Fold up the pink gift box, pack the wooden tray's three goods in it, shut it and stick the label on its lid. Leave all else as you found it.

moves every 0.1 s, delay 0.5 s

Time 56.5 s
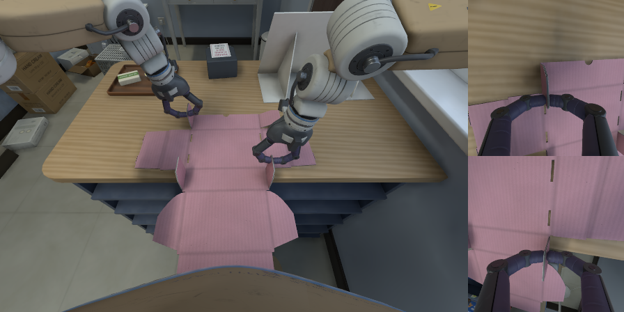C555 R524599315480598500598520502000t500492629i500507630e587516299 L466599358520597513598480499000t500509629i500493630e423520303 E500554

hold
R499494500t500506496i500488493
R499488501t500499500i500499500
R501480505502500501500t500498500i500502500
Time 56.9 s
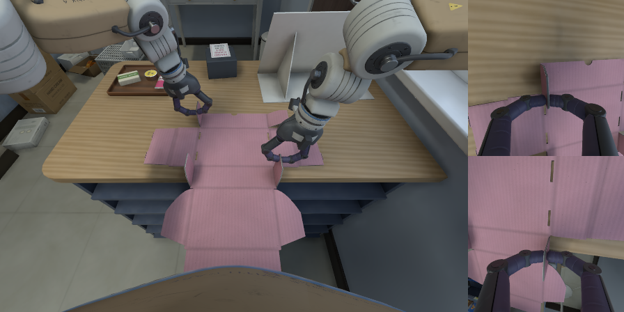C555 R527599316479598500598521499000t500492629i500507630e591516298 L471599361520597514598480497000t500509629i500493630e429521304 E500554

R504476513503500502500t500496500i500504500
R509484527504499504500t500491499i500511499e508493495
R513495538506499505500t500481500i500520500
R515501543508500506500t500484500i500517500 L500500498500500500500
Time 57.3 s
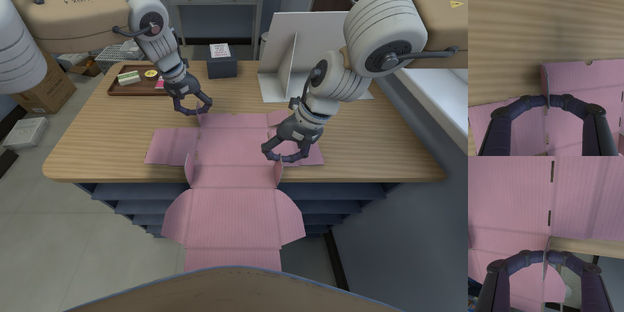C555 R527598316479598500598521499000t500492630i500507630e591516298 L471599361520597514598480497000t500509629i500493630e429521304 E500554

R515502544508500506500t500490500
R515502544508499506500i500504500
R515502545508499506500
R515502545509500506500
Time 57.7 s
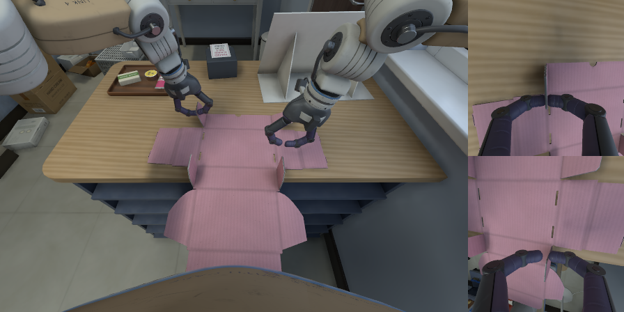C555 R530591325475597504597525501013t500485630i500514630e593512296 L471600360521597514598479496000t500508629i500494630e429522304 E500554

R514503544509500506500
R512509539508500505500 Lt500489494i500521485
R509518531506500504500
R504527517504500503500
